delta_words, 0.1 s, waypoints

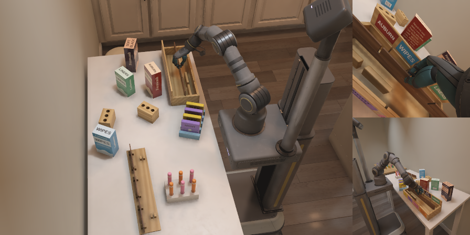R 23 1288 1449, -4 100 -1, -98 -4 -21, 0, tips 13 34 104, 18 44 105, 2 43 105. Base. Camera 1373, 0 76 65, 100 -1 0

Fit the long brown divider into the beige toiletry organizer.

R down 3 away 1 tipaway 0t505530483i498480489m502490494 B500500499
